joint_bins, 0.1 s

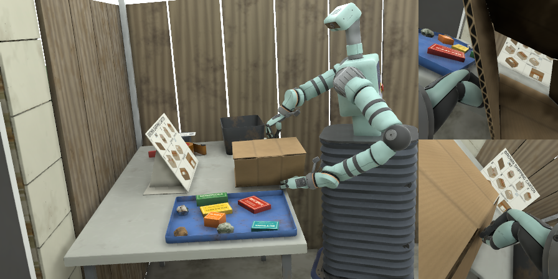R joints 74 1 -69 97 68 -118 119, 362 176 152, 0 0 -100, 94 35 0, 0, tips 9 36 102, 18 38 104, 2 42 106. L joints -39 42 -8 112 62 21 40, 282 369 17, 74 -58 -35, -61 -79 0, 0, tips 10 -37 103, 18 -40 105, 3 -42 105. Torso joints 262. Base. Camera -132 2004 660, 39 -88 -25, -92 -39 -8

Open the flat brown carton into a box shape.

128 125 126 124 125 131 127 0 128 128 128 129 128 128 128 128 128 128 128 128 128 128 128 128 0 128 132 130 129 125 130 127 126 129 128 128 128 128
